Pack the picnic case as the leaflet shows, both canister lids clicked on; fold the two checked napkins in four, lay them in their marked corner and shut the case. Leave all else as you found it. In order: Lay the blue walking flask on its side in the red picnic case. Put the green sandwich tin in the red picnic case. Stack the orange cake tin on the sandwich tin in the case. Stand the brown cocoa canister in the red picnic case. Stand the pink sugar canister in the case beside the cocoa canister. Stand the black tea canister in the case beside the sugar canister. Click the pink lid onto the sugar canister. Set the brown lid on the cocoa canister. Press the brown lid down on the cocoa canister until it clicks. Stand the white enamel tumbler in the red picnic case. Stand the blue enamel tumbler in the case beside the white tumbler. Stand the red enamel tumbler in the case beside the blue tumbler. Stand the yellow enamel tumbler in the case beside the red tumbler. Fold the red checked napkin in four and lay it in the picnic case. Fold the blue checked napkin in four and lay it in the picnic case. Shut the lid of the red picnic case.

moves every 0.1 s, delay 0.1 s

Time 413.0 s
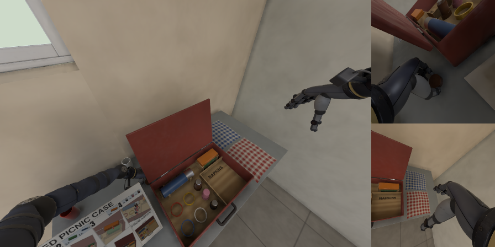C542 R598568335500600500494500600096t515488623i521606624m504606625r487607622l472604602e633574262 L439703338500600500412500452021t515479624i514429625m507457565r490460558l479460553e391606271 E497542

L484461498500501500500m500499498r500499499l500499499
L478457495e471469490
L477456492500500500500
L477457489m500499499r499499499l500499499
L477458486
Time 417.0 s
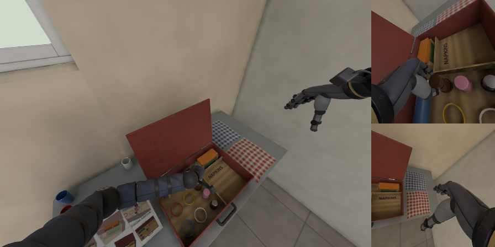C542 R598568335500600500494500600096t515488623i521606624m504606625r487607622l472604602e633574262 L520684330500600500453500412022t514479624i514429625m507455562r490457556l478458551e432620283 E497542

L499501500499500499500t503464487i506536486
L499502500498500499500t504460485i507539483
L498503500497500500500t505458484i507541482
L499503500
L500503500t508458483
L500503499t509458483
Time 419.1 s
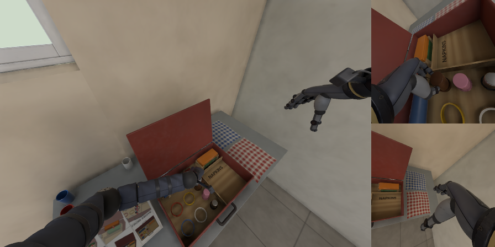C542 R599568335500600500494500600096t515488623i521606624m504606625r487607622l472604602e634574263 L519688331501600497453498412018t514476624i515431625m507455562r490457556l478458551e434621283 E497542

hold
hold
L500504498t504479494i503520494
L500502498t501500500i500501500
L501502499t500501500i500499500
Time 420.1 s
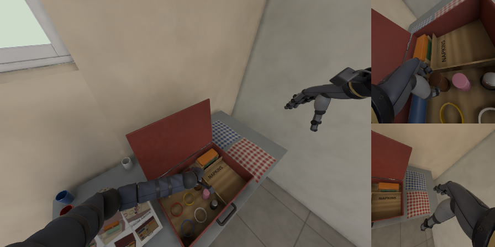C542 R598568335500600500494500600096t515488623i521606624m504606625r487607622l472604602e633574262 L519689330500600497453497412029t513483624i515424625m507456564r490458557l478459551e433621282 E497542

Lt501503500m499500506r500501504l500500505
Lm499500506l501501505
L500495500r500500502
L500485500m500500503r500500502l501501503e495495505
L499480500502499498500r500500502e492495504
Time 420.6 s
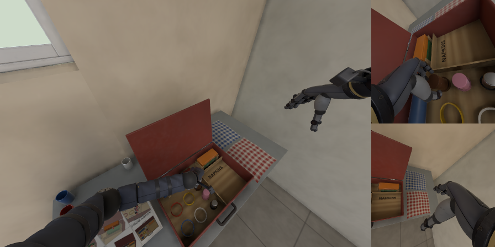C542 R598568335500600500494500600096t515488623i521606624m504606625r487607622l472604602e633574262 L519688330500600497453497412037t515489624i515418625m506456573r490460562l479461558e433621282 E497542

L499482499506498495500r500500502
L498488499510498493500r500500502
L498492499511497491500r500500502
L497494499511497491500
L498495498512497491500
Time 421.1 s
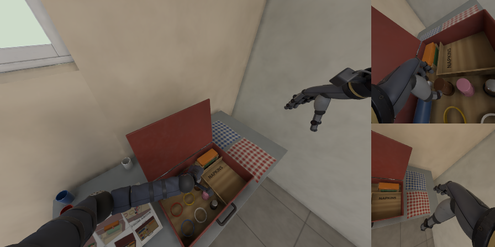C542 R598568335500600500494500600096t515488623i521606624m504606625r487607622l472604602e633574262 L519680330512599511458515411037t515489624i515418625m506456574r490460566l479461560e426623277 E497542

L498496498511498492500
L499497499508498494500
L499498499505499497500
hold
L500500500
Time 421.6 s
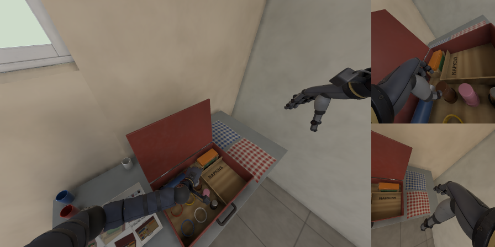C542 R598568335500600500494500600096t515488623i521606624m504606625r487607622l472604602e633574262 L519678330521594526463533413037t515489624i515418625m506456574r490460566l479461560e423627270 E497542

hold
hold
Lt503498501i500497500m500500501
L500500500500500499500t528484500i501488499m500499515r500500502l500500501
Lt550461488i505459489m498476543r499493531l500501511
Lt550440470i507449478m497424545r494454554l493482538
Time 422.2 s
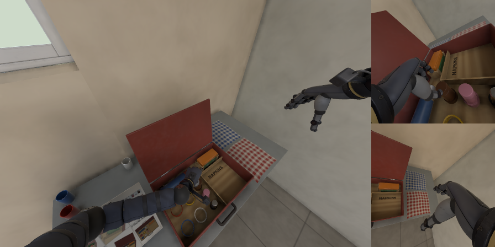C542 R598568335500600500494500600096t515488623i521606624m504606625r487607622l472604602e633574262 L519677330522594526463533413035t523485625i515413625m506457578r490460567l479461560e423627270 E497542

Lt521431456i509462479m499395510r493409536l484441539
Lt491443460i507482486m501418483r494408501l478421513
Lt483467477i505492492r496442478l487440491
Lt493490493i501496497m500496496r500488492l495477488
Lt498505505i495517514m499519513r501505504l498495495
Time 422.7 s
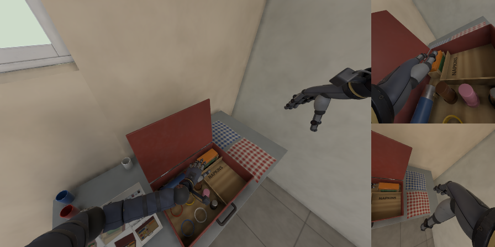C542 R598568335500600500494500600096t515488623i521606624m504606625r487607622l472604602e633574262 L519678330522594526463533413029t560398575i526360600m504349604r482360603l459384592e423627270 E497542

Lt494521513i491550528m499566520r502543518l501516509
Lt483534512i492579523m501596488r505583498l510552510
Lt471543502i497569509m503580459r506585462l519574482
Lt472537493i500545497m501539456r505551447l515557462
Lt480524495i501517496m501509478l511522462
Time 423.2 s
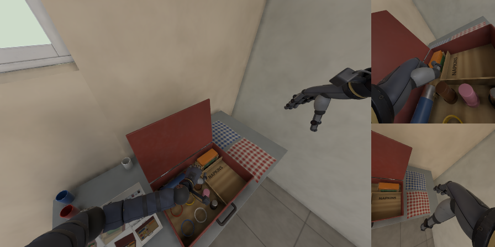C542 R598568335500600500494500600096t515488623i521606624m504606625r487607622l472604602e633574262 L519678330522594526463533413000t537438587i517441628m505453591r489456590l470453589e423627270 E497542

Lt490511498m501502493l503503482
Lt497503498i501505499m500500495r500500496l501500493
L499501500t498502497m500500495
L499503499
L498505498i499499501m500500499
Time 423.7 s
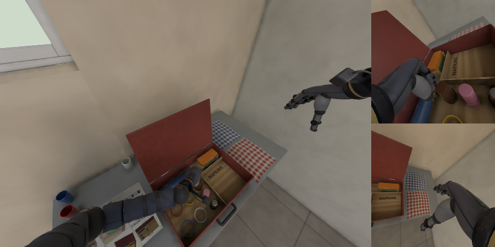C542 R598568335500600500494500600096t515488623i521606624m504606625r487607622l472604602e633574262 L518678330522594526463533413000t522455581i518454624m506457575r490460566l478461560e423627269 E497542

L498505498
L498505499
L499505499e500500501
L499506499e501500501
L499506500
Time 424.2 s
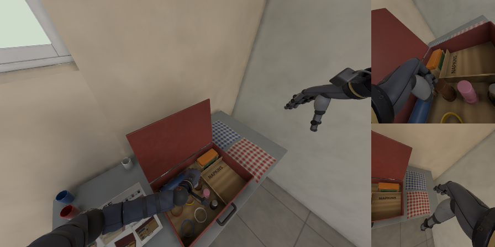C542 R598568335500600500494500600096t515488623i521606624m504606625r487607622l472604602e633574262 L518680330522594526463533413000t521456580i517453624m506457574r490460566l478461560e423628269 E497542

L500506499
L500505499
L500504500
L500504500
L500504500
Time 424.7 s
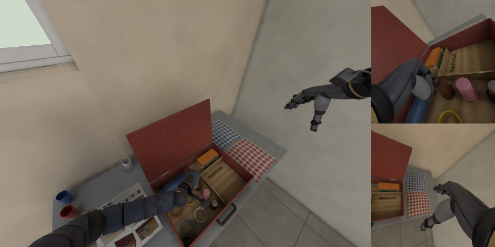C542 R598568335500600500494500600096t515488623i521606624m504606625r487607622l472604602e633574262 L518684330522594526463533413000t521456580i517453624m506457574r490460566l478461560e424628268 E497542

L500504500
L500505500
L499507500i500498501
L499508500
L499510500i500497501
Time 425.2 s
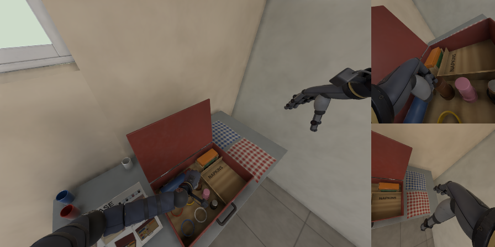C542 R598568335500600500494500600096t515488623i521606624m504606625r487607622l472604602e634574263 L518684330522594527463534413000t521456580i517453624m506457574r490460566l478461560e425629268 E497542

L499511500
hold
hold
Li499498501
L499509500
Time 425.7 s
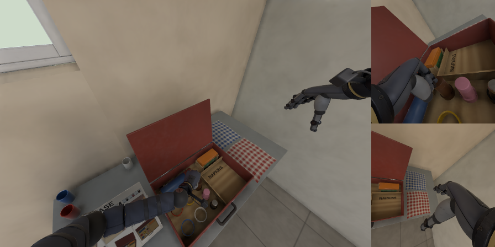C542 R599568335500600500494500600096t515488623i521606624m504606625r487607622l472604602e634574263 L518684330523593528463534414000t521456580i517452624m506457574r490460566l478461560e425629268 E497542

L499499500
L499483500e494494508
L495465501495500505500e489486520
L489457498491500509500i500499500e487479528
L489469496492501508500i500499500
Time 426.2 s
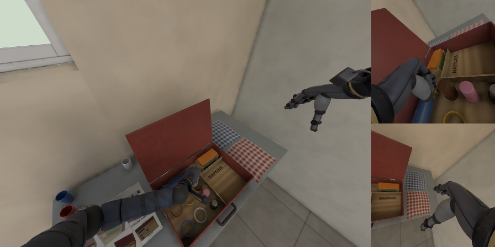C542 R598568335500600500494500600096t515488623i521606624m504606625r487607622l472604602e633574262 L515673329516597521462525411000t521456580i517453624m506457574r490460566l478461560e420624274 E497542

L495487497i500499500
hold
L500500500499500500500i500498501
Li500498501
hold
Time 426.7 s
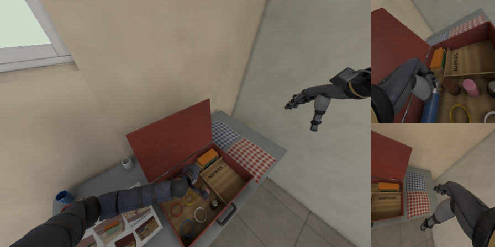C542 R598568335500600500494500600096t515488623i521606624m504606625r487607622l472604602e633574262 L514669328513598517460521411000t521456580i518453624m506457574r490460566l478461560e419622276 E497542

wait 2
Lt500500501i499498500
Lt499500513i499486503m500500508
Lt497514535i500470505m499492528
L500500500t495541542i504451502m499465546
Lt495553528i505458499m500443540l501500500
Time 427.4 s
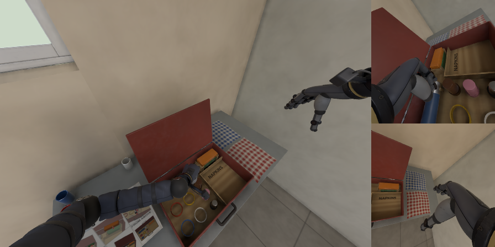C542 R598568335500600500494500600096t515488623i521606624m504606625r487607622l472604602e633574262 L514669328513598517460521411003t519462606i517433629m505454595r490460566l478461560e419622276 E497542

Lt497539509i506473496m501448520
Lt499519498i504487497m501472503
Lt500507498i502493498m501488499
hold
hold
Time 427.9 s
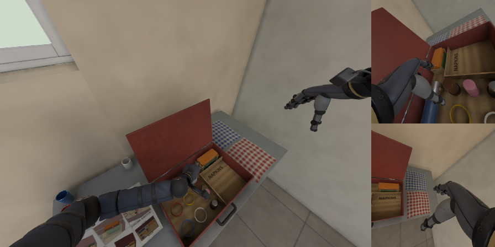C542 R598568335500600500494500600096t515488623i521606624m504606625r487607622l472604602e633574262 L514669328513598517460521411096t515510624i524396625m506396625r490460566l478461560e419622276 E497542

hold
L491493498499501500500t500491501i500506501m500507500
L481484496497502499500i500512501m500513500
L471476494495503499500i500512500m500513500
L464472493494504499500t499495500i500504500m500505500
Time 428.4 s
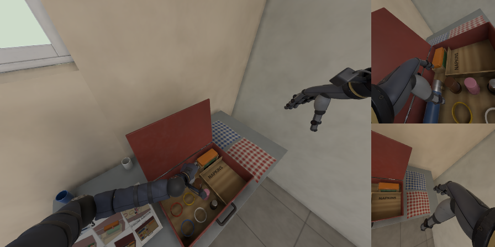C542 R598568335500600500494500600096t515488623i521606624m504606625r487607622l472604602e633574262 L509665327514598514459518411085t516503624i524404626m506403625r490460566l478461560e411618277 E497542

L461469492494504498500m500501500e457471501
L461469492494504498500t500492500i500502500m500503500r500500499l501499499e457467499
L462469492493505499500t500497500i500501500m500501500r500499500l500499500
L462469492493505499500t500492501i500504500m500505500r500500499l500499499
L461470492494504499500t500502500i500501500m500500501r500500501l500500501
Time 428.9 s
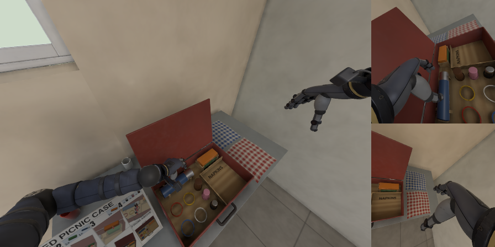C542 R598568335500600500494500600096t515488623i521606624m504606625r487607622l472604602e633574262 L490650323517599503453511413073t515496624i524408626m506408625r490460566l479461559e393604276 E497542

L459472491494504499500i500500499m500499500
L458475490495504499500i500499500m500498500
L457478489496503499500
L456481488497503499500
L455484487498503500500
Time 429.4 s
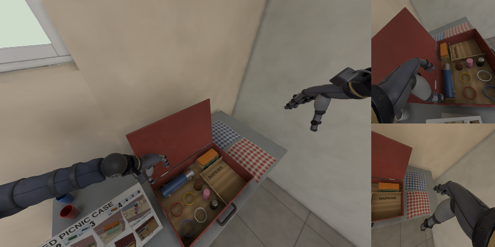C542 R598568335500600500494500600096t515488623i521606624m504606625r487607622l472604602e633574262 L466635316519598492446503416075t515498624i524408625m506408625r490460567l478461560e371581260 E497542

L454489486499502500500
L453493486500502500500
L452498489501501500500
L451502494501500501500
L453509503501499502500
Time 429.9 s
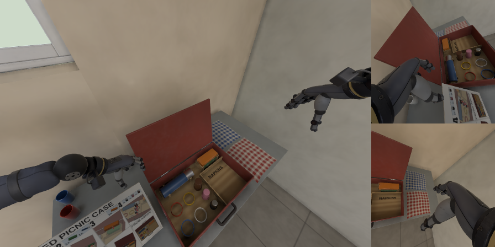C542 R598568335500600500494500600096t515488623i521606624m504606625r487607622l472604602e633574262 L440630310519598492444504417075t515498624i524408626m506408625r490460567l478461560e362564238 E497542

L457516512501497503500
L464522521501495503500
L471526529501494503500
L477529533501494504500
L481529535501493505500
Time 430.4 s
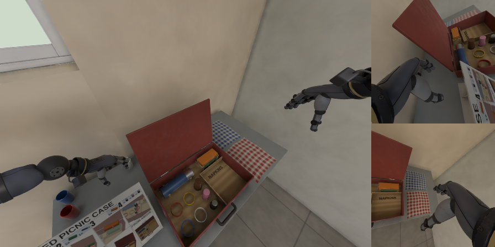C542 R598568335500600500494500600096t515488623i521606624m504606625r487607622l472604602e633574262 L420641320514599495450503413075t515498624i524408626m506408625r490460567l478461560e362566240 E497542

L482529535501493504500e506518525
L483529535502493504500
L483529536502493505500
L483530536501493505500
L482530536501493504500
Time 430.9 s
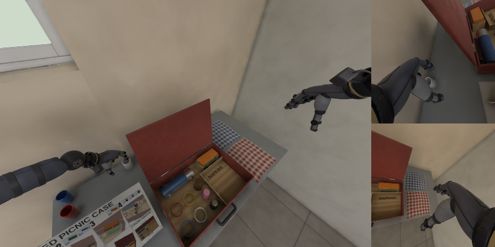C542 R598568335500600500494500600096t515488623i521606624m504606625r487607622l472604602e633574262 L410657339507600498462501408075t515498624i524408626m506408625r490460567l478461560e367577254 E497542

L482530535501493504500
L483530535501493504500
L485531534502493504500
L487535531502495503500
L490539527
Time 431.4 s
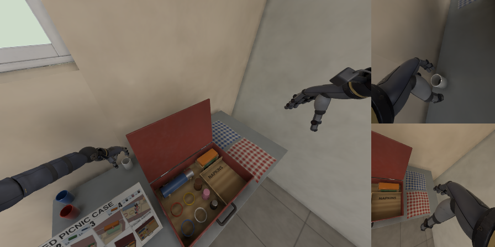C542 R598568335500600500494500600096t515488623i521606624m504606625r487607622l472604602e633574262 L402672356502600499473500404075t515498624i524408626m506408625r490460567l478461560e375587265 E497542

L493538521500499501500
L496535513
L499525506
L500516500
L500507500
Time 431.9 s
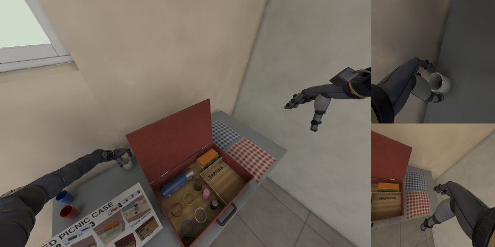C542 R598568334500600500494500600096t515488623i521606624m504606625r487607622l472604602e633574262 L398690365500600499475499403075t515498624i524408626m506408625r490460567l478461560e389600275 E497542

hold
L500500500
hold
hold
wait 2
L501500499
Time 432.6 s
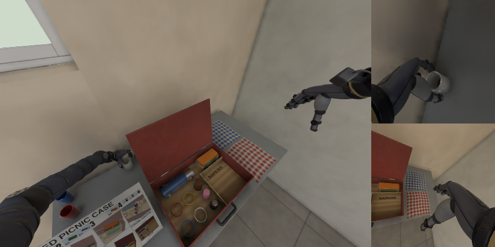C542 R598568335500600500494500600096t515488623i521606624m504606625r487607622l472604602e633574262 L398692365500600500475500403075t515498624i524408626m506408625r490460567l478461560e390601276 E497542

hold
hold
hold
Lt500495500i500504500m500505500
hold
Lt500495500i500504500m500505500
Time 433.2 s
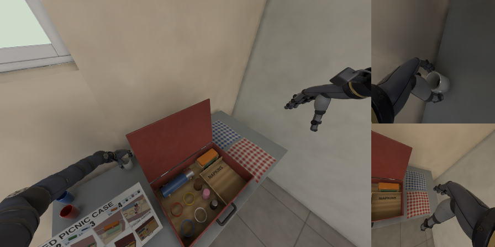C542 R598568335500600500494500600096t515488623i521606624m504606625r487607622l472604602e633574262 L398692365500600500475500403068t515495624i524411626m506412625r490460567l478461560e390601276 E497542

Lt500495500i500504500m500505500
Lt500495500i500504500m500505500
Lt500495500i500504500m500505500
Lt500496500i500505500m500505500
Lt500496500i500505500m500505500
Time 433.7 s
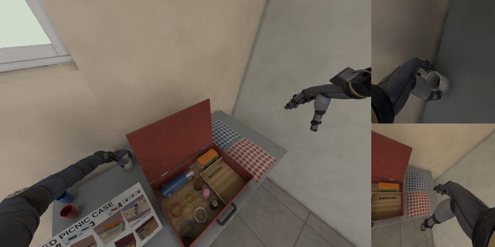C542 R598568335500600500494500600096t515488623i521606624m504606625r487607622l472604602e633574262 L398692365500600500475500403055t515488624i524418626m506419625r490460567l478461560e390601276 E497542

Lt500496500i500505500m500505500
Lt500496500i500505500m500502500
Lt500501500i500505500m500500499
Lt500497500i500501500m500502500
Lt500489499i499504499m500506499r500500498l501500498
Lt501480497i499507499m500509498r500500497l501500497
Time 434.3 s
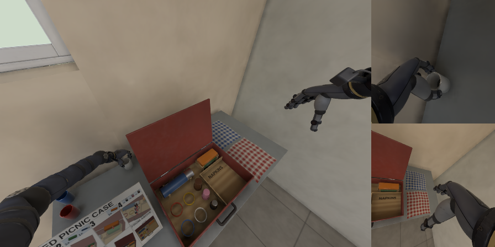C542 R598568335500600500494500600096t515488623i521606624m504606625r487607622l472604602e633574262 L398692365500600500475500403050t515487624i524423626m506422625r490460566l478461560e390601276 E497542

Lt501479496i499509498m500510497r500500497
Lt501479496i499511498m500512497r500500497l501500497
Lr500500497
Lr500500497l501500498
Lr500500497l500500498
L500493499
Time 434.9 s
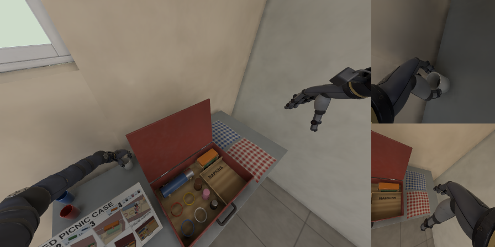C542 R598568335500600500494500600096t515488623i521606624m504606625r487607622l472604602e633574262 L398692365500600500475500403047t515485624i524423625m506423625r490460561l479461555e390601276 E497542

L500482498t501479496r500499497l500500498e486485496
L502470492501501500500e475474491
L507461483500503499500
L511458474500505499500r500499498l500499499
L514459470500506499500
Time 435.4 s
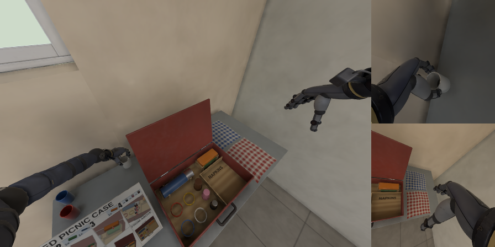C542 R598568334500600500494500600096t515488623i521606624m504606625r487607622l472604602e633574262 L400681361500600500473500404047t515485624i524423625m506423625r490459558l479461553e381592271 E497542

L516461468499506498500
L516461468499507498500r499499499l500499499
L516461468499507498500
L515461468499507499500
L515461468500507499500
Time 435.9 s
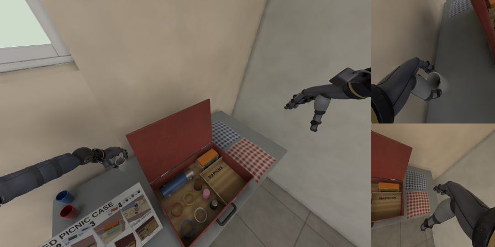C542 R598568335500600500494500600096t515488623i521606624m504606625r487607622l472604602e633574262 L409658343502600500461501408047t515485624i524423625m506423625r490458556l478459551e367576253 E497542

L515461468500507498500
L516461468499507498500
L515461468499508498500
L517461469499508499500
L519461471499507499500
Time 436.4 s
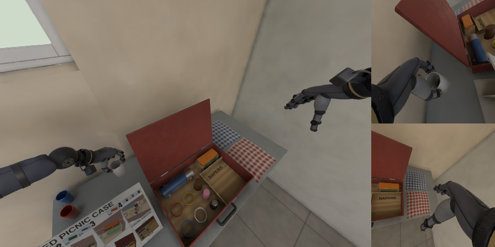C542 R598568335500600500494500600096t515488623i521606624m504606625r487607622l472604602e633574262 L416639327504600499450502413047t515485624i524423625m506423625r490458556l478459551e363566242 E497542

L525464474498507499500
L532467479498508499500
L540473487497507499500
L546481497496506500500
L550490504496505501500e509517547
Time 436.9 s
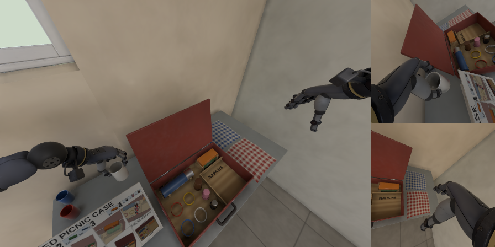C542 R598568335500600500494500600096t515488623i521606624m504606625r487607622l472604602e633574263 L431621315505600496440500420047t515485624i524423625m506423625r490458556l478459551e362562239 E497542

L551498509496504501500
L551505507497503501500
L550512502
L548518497499500501500
L545523492500499501500
